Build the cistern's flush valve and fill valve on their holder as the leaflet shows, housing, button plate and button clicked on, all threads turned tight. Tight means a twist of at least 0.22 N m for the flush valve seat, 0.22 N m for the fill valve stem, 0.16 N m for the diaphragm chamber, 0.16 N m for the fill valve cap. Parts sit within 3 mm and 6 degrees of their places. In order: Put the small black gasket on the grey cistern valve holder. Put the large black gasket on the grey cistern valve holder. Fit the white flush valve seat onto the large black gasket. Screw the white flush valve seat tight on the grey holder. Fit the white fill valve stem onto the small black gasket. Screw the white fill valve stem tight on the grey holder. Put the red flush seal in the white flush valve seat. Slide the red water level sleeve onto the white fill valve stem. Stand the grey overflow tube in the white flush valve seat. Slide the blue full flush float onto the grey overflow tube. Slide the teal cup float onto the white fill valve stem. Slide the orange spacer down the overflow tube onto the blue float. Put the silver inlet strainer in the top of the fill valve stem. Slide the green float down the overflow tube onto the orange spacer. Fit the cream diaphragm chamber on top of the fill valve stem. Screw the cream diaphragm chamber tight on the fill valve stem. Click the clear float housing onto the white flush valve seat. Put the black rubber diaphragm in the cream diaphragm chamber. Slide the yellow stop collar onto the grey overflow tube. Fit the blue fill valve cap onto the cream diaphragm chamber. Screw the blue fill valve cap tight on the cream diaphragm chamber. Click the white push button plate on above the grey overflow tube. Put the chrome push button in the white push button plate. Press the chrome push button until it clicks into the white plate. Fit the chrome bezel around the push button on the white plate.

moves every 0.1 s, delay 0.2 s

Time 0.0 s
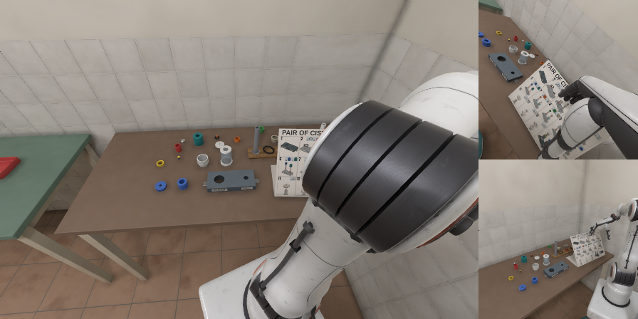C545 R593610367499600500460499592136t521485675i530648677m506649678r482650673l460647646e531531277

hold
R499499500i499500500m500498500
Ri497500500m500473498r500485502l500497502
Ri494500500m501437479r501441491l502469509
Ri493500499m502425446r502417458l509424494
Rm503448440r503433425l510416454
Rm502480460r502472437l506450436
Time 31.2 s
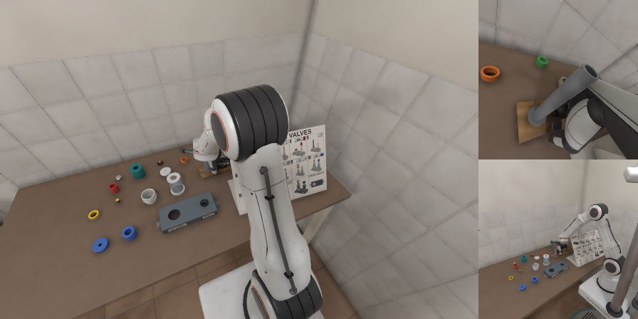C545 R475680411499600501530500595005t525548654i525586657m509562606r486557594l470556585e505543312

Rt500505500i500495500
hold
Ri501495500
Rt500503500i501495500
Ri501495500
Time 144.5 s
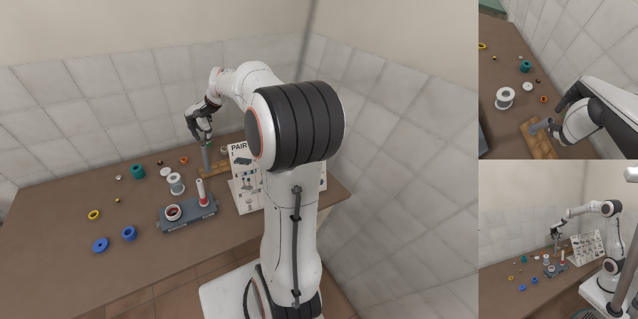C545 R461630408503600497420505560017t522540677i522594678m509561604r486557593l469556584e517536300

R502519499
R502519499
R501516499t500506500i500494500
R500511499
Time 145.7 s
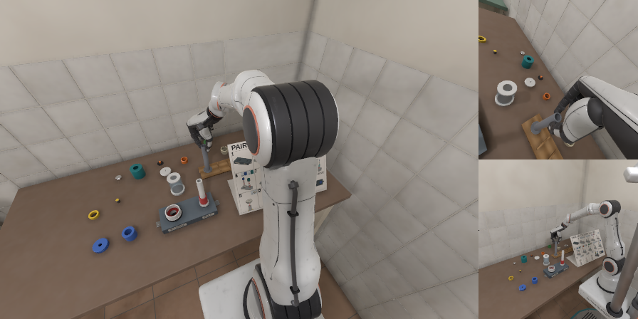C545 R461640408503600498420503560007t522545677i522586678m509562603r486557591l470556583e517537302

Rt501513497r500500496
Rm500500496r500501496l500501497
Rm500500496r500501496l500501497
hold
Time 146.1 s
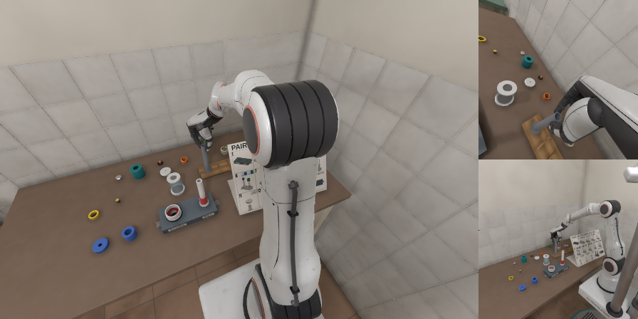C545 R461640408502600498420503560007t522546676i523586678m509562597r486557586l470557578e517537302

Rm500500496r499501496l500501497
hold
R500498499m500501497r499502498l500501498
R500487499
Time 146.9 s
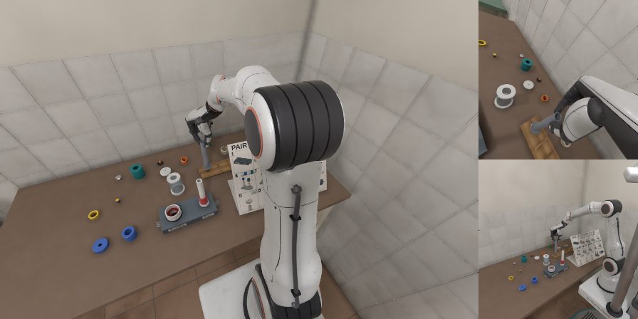C545 R461633407502600499420503560008t522546677i523586678m510564589r486560580l469560573e517536300

R481476453
R479485446
R479490445
R478494444
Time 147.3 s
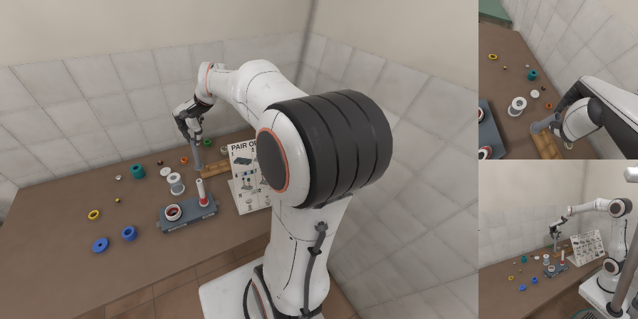C545 R454620392502600499420502560008t522546677i523586678m510564589r486560580l469560572e520532286

R477497443499500500500
R478500444
R478502444
R480506450
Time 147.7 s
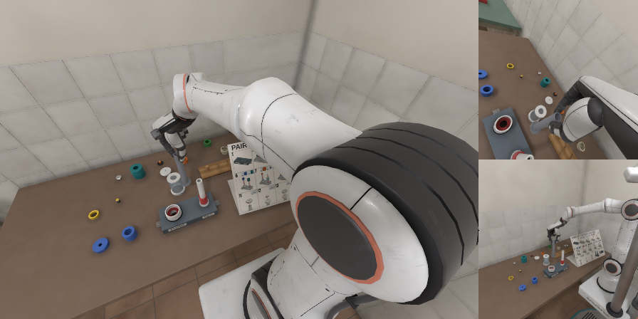C545 R445618367503600499420503560008t522546677i523586678m510564589r486560580l469560572e527531270

R483510457
R489515472
R495519486
R499515496
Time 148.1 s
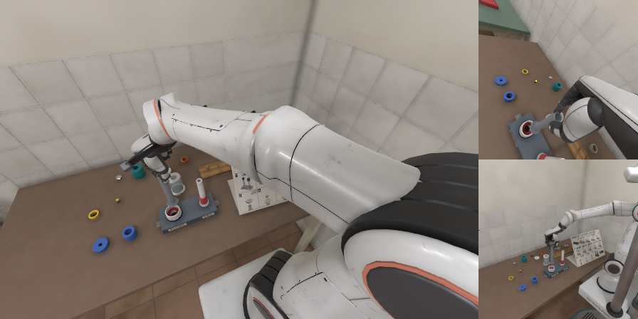C545 R437621347503600499420503560008t522546677i523586678m510564589r486560580l469560572e536532262

hold
R501500500
R501499500500500501500
hold
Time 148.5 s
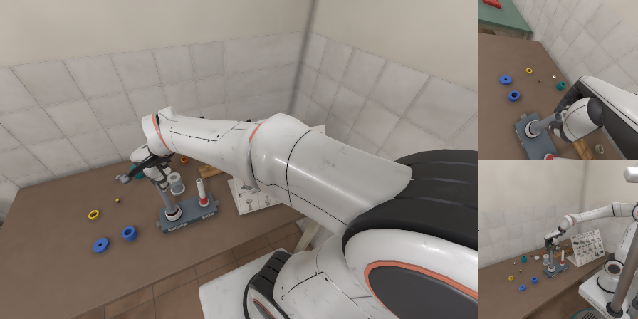C545 R436626345503600498420503560008t522546677i523586678m510564589r486560580l469560572e536532263

hold
hold
hold
hold
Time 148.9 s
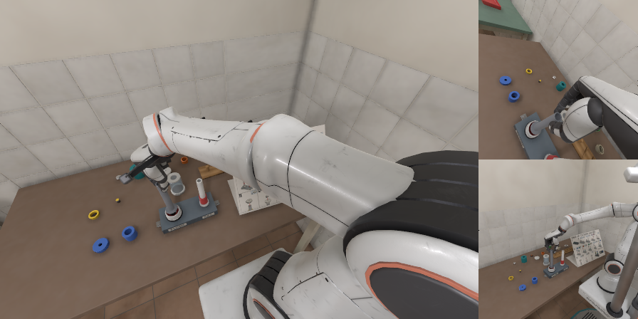C545 R436626345502600499420503560008t522546677i523586678m510564589r486560580l469560572e536532263

R501500501
hold
hold
hold
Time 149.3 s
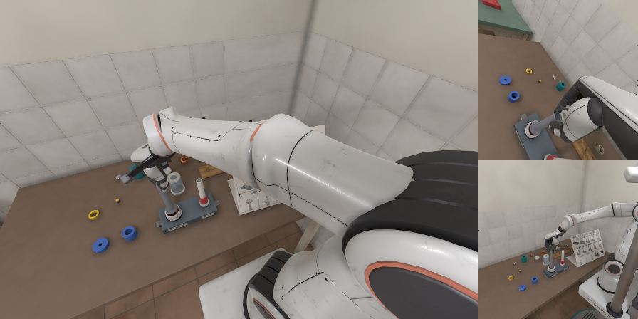C545 R436626345502600498420503560008t522546677i523586678m510564589r486560580l469560572e536532263

R501500500
R501501500
R501503500
R501504500
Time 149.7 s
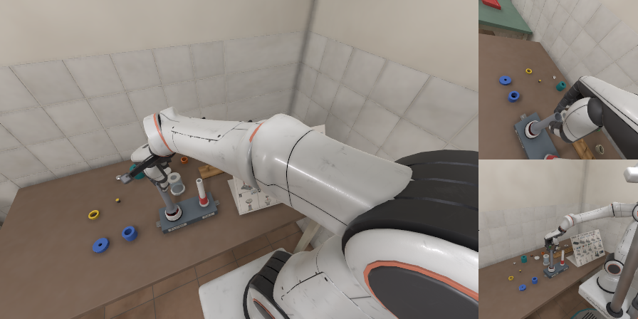C545 R436626345502600499420503560008t522546677i523586678m510564589r486560580l469560572e536532263

R501505500
R501505500501500500500
R501506500
R500505500
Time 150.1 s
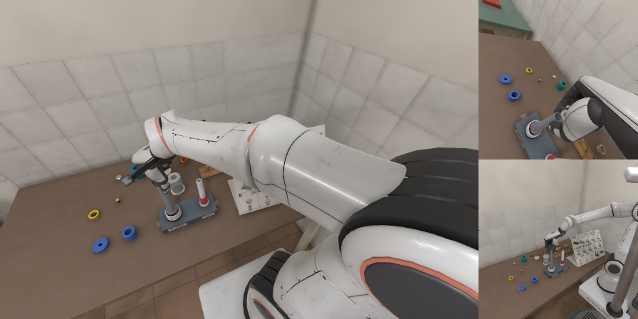C545 R436629346502600499420503560008t522546677i523586678m510564589r486560580l469560572e535532263

R500505500
R501505500
R501505500
R501505500
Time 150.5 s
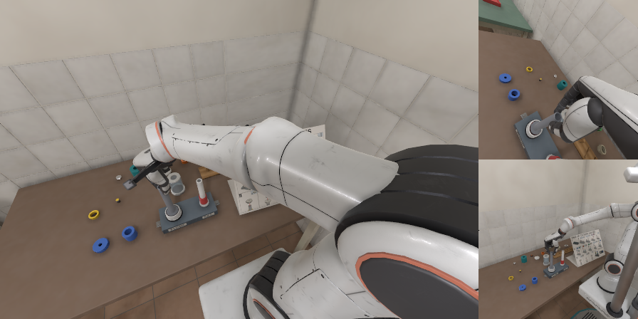C545 R436631346502600499420502560008t522546677i523586678m510564589r486560580l469560572e535532264

R501505500t502510497i501490497
R501502500500499500500t500503499i500497499
R501500500t500499500i500501500
Rt500499500i500501500
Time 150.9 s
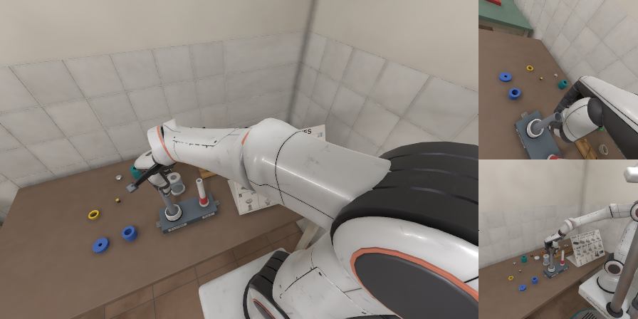C545 R436634346502600499420502560008t522546677i522586678m510564589r486560580l469560572e534532265

Rt500498500i500501500
Rt500498500i500502500
Rt500495500i500506500m500499502r500499502l500499502
Rt500495500m499501505r500498506l500500504
Ri499504500m499500507r500499505l501498505
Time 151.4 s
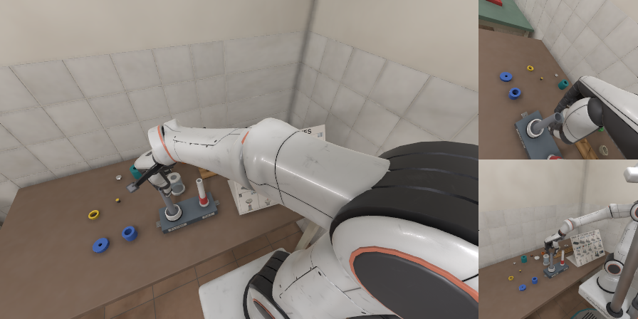C545 R436634346502600499420502560013t522543677i522589678m510564589r486560580l469560573e534532265

R501497500m500498511r500498509l502497508
R501485500500499500500m500498509l501497505
R499473499499498500500t500498500i500501500m500500503r500499506l501498504
R493474496496493502500t500492500i500507500m500500503r500500503l500500502
